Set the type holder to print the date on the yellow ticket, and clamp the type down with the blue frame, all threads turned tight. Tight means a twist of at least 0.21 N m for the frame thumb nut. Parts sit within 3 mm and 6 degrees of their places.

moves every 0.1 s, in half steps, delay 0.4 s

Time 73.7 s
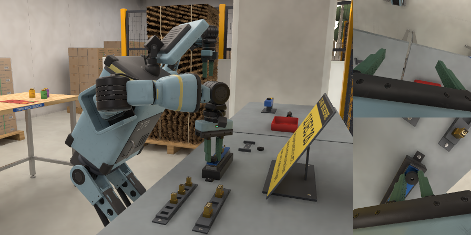C511 R531585497500600500408500461026e457528473 L540529664500600500534500594110e499490727

R501500502502548499500
R501500502502522499500
hold
hold
R501500502500500500510
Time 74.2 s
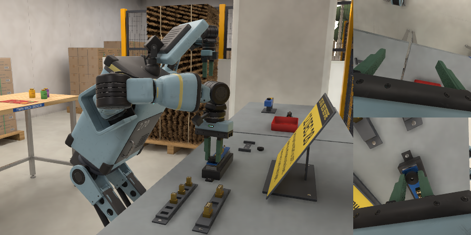C511 R531585497500600500416500554026e457527474 L540529664500600500534500594110e499490727

hold
hold
hold
R499500498502492499500e496494501
R500500500500454500500e498496501
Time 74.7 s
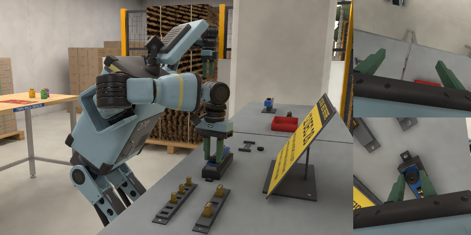C511 R531585498500600499419500558036e457527474 L540529664500600500534500594110e499490727

R500500500500412500500
R500500500500392500500
R499502498500390500500e499508498
R500500500500390500500
R500500500500390500500
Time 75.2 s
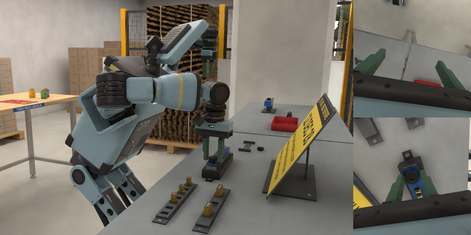C511 R531585498500600500407500537036e457526474 L540529664500600500534500594110e499490727

R500500500498390501500e499506498
R500500500498388501500
R500500500500388500500e500500500
R500500500500390500500
R500498500500390500500
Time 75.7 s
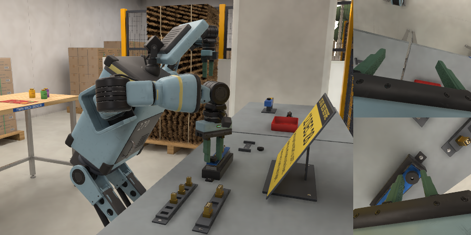C511 R531585497500600500421500439036e457529473 L540529664500600500534500594110e499490727

R498502501500390500500
R500500500500390500500e498504499
R500500500500390500500
R500498500498390501500
R500500500498388501500e502504499
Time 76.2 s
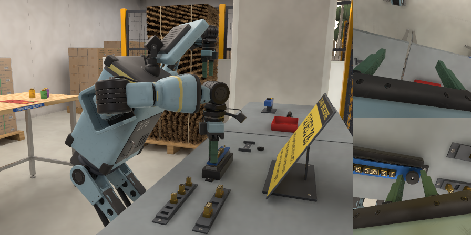C511 R531585498500600500504500400036e457530473 L540529664500600500534500594110e499490727

R500502500501388502500
R500500500501390502500
R500500500500390500500e502506499
R500500500500390500500
R500500500500390500500e500500500
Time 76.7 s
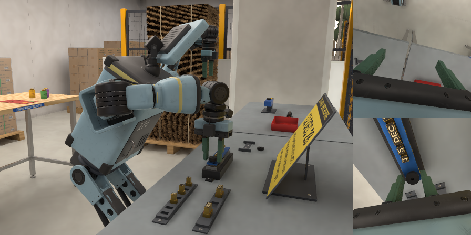C511 R530585498500600500588499453036e457532473 L540529664500600500534500594110e499490727

R499500498500390500500
R500500500498390501500
R500502500498392501500
R500500500500412500500e500500500
R500500500501436502500
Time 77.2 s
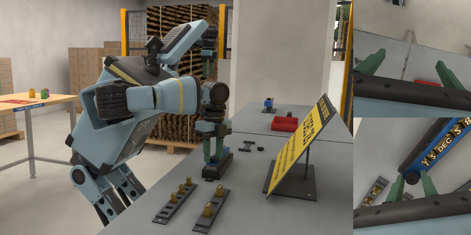C511 R531585498500600500579500561036e457533472 L540529664500600500534500594110e499490727

R500498500500466500500
hold
hold
R500500500500500500479
hold
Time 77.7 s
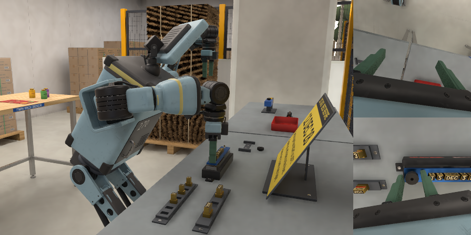C511 R530585498500600500511500599036e458534472 L540529664500600500534500594110e499490727

hold
hold
R500500500500508500500
R500500500500546500500
R500500500500588500500
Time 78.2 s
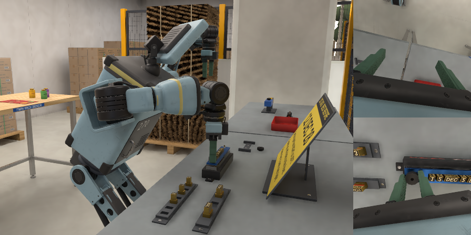C511 R530585497500600500509500600026e457534472 L540529664500600500534500594110e499490727

R500500500500606500500e501492502
R500500500500610500500
R500500500500612500500
R500500500500610500500e498492501
R500500500499610498500
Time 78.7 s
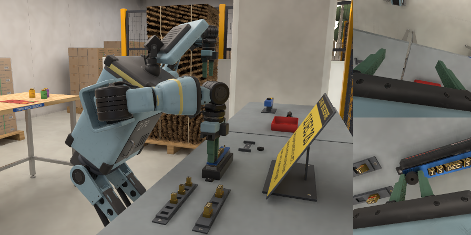C511 R530585497500600500542500591026e457535472 L540529664500600500534500594110e499490727

R500500500499612498500
R500500500501610498500e496492501
R500500500501610498500
R500500500499612498500
R498500501500612500500
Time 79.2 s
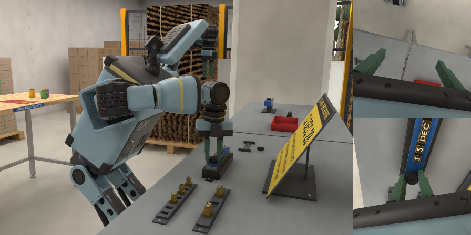C511 R531585498500600500600500499026e458532473 L540529664500600500534500594110e499489727

R498500501500610500500e501492502
R498500501499610498500
R498500501499610498500
R498500501500610500500e501492502
R498500501500610500500
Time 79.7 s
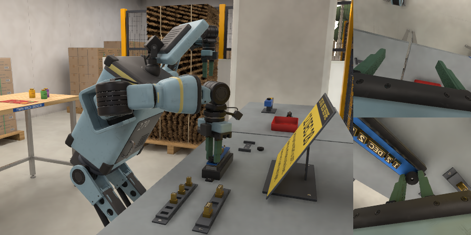C511 R531585497500600500549500413026e458531473 L540529664500600500534500594110e499490727

R498500501500612500500
R499500502500612500500e496492501
R499500502500610500500
R499500502502610499500
R499500502502610499500e496492501
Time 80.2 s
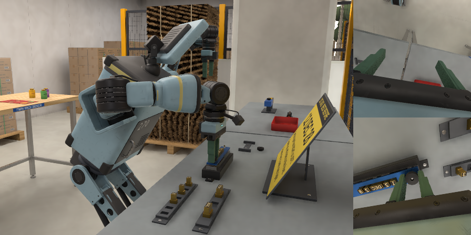C511 R531585497500600500449500414026e457530473 L540529664500600500534500594110e499490727

R499500502500610500500
R499500502499606498500
R501500502499588498500e499490502
R501500502502566499500
R501500502502536499500
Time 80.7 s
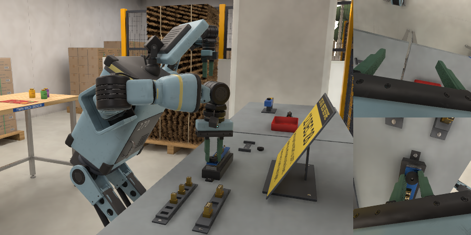C511 R531585497500600500400500501026e457528474 L540529664500600500534500594110e499490727

hold
hold
R501500502499500498510
hold
hold
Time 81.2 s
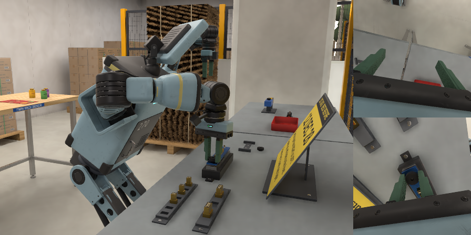C511 R530585497500600500419500558026e457526474 L540529664500600500534500594110e499490727

hold
R500500500500492500500
R500500500501454502500
R500500500501412502500
R500502500500392500500e499506498
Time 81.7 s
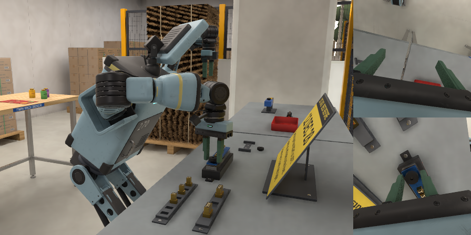C511 R531585498500600499419501558036e457526474 L540529664500600500534500594110e499490727

R500500500500390500500
R500500500500390500500
R500500500500390500500e498504499
R499500498500390500500
R500500500498388501500
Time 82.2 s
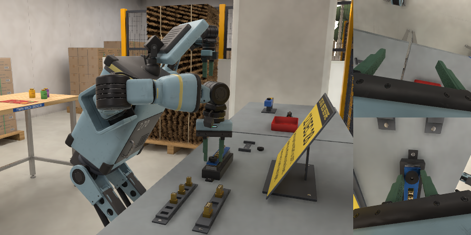C511 R531585498500600500400500507036e457527474 L540529664500600500534500594110e499490727

R500500500498388501500
R500500500500390500500e498504499
R500500500500390500500
R500500500500390500500
R500500500501390502500e502504499
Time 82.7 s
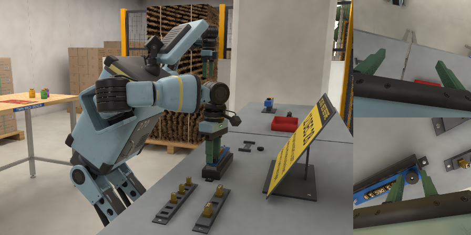C511 R530585497500600500444500417036e457529473 L540529664500600500534500594110e499490727

R500500500501390502500
R500500500500390500500
R500500500500390500500e502504499
R500500500500388500500
R502500499500388500500
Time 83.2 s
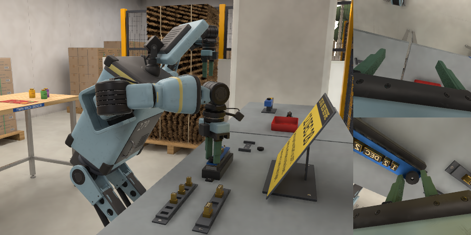C511 R530585497500600500553500415036e457531473 L540529664500600500534500594110e499490727

R500502500500390500500e498504499
R500500500500390500500
R500498500498390501500
R500500500498390501500e500500500
R500500500500388500500
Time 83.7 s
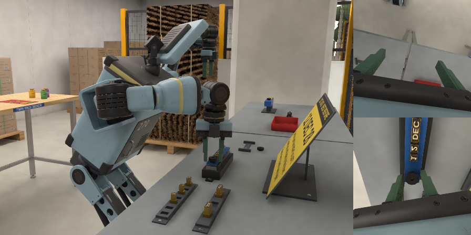C511 R531585497500600500600500503036e458533472 L540529664500600500534500594110e499490727

R500500500501392502500
R499502498501412502500
R500500500500436500500
R500500500500466500500
hold
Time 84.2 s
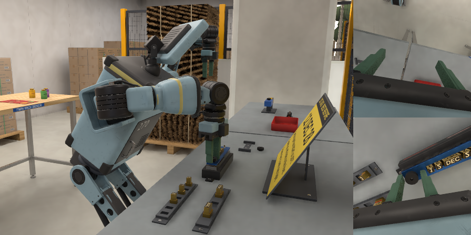C511 R531585498500600500547500588036e457534472 L540529664500600500534500594110e499490727

hold
R500500500500500500479
hold
hold
hold
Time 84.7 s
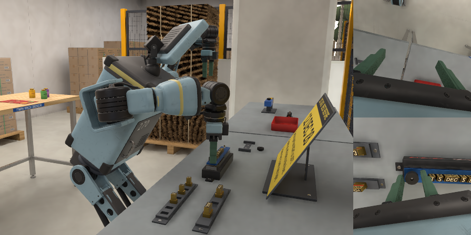C511 R531585497500600500509500600036e458535472 L540529664500600500534500594110e499490727

R500500500500508500500
R500500500500548500500e498494501
R500500500500588500500
R500500500500606500500e498494501
R500500500500610500500
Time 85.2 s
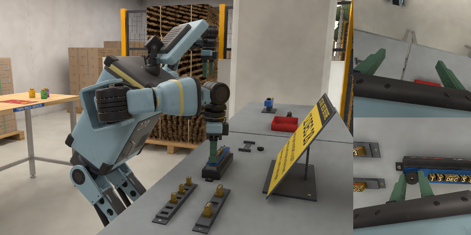C511 R531585497500600500510500600026e458535472 L540529664500600500534500594110e499490727

R500500500500612500500e498494501
R500500500499612498500
R500500500499610498500e501492502
R500500500500610500500
R501500502500612500500
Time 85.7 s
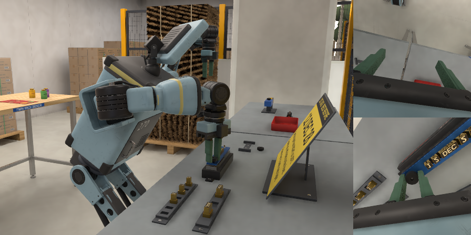C511 R531585497500600500575500566026e458534472 L540529664500600500534500594110e499490727

R501500502499612498500e501492502
R500500500499610498500
R500500500499610498500
R500500500499610498500e501492502
R501500502499610498500
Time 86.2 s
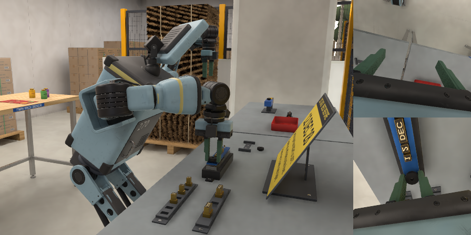C511 R531585497500600500590500457026e458533473 L540529664500600500534500594110e499490727

R501500502499610498500
R500500500499610498500e496492501
R500500500499612498500
R500500500500612500500
R500500500500610500500e501494502
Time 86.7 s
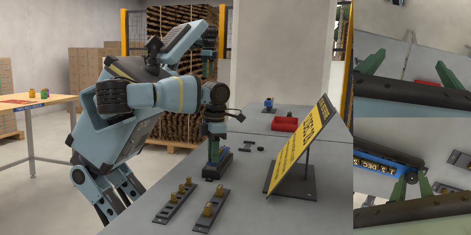C511 R531585497500600500509500400026e457531473 L540529664500600500534500594110e499490727

R501500502500610500500
R500500500499610498500
R500500500499612498500e499490502
R500500500500612500500
R500500500502608499500
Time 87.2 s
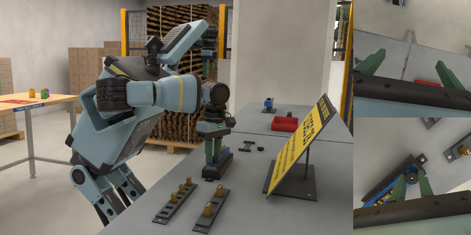C511 R531585497500600500418500442026e457529473 L540529664500600500534500594110e499490727

R500500500499596498500e496492501
R500500500499578498500
R500500500500546500500
hold
R500500500500506500500
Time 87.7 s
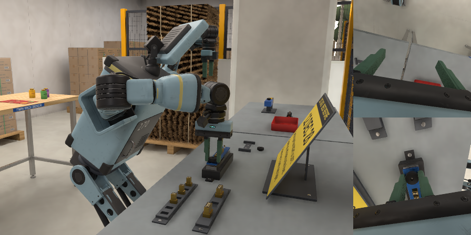C511 R531585497500600500408500539026e457527474 L540529664500600500534500594110e499490727

hold
hold
R500500500500502500510
hold
hold
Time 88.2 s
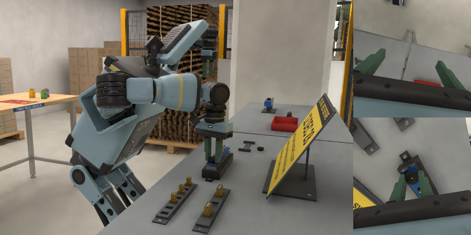C511 R531585497500600500422500563026e457526474 L540529664500600500534500594110e499490727

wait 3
R500498500
R501486502
R504472507500494500500
R522470527500476500500
R540474551500458500500
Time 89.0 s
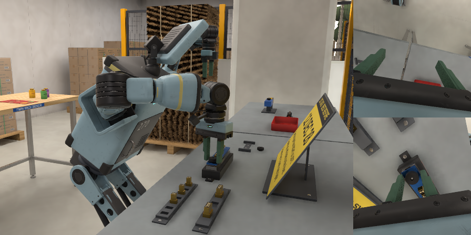C511 R531585497500600500423500563036e457526474 L540529664500600500534500594110e499490727

R556486572500442500500e570476531
R565496580500432500510
R566500584500430500500
R566500584500428500500
R568500584500428500500
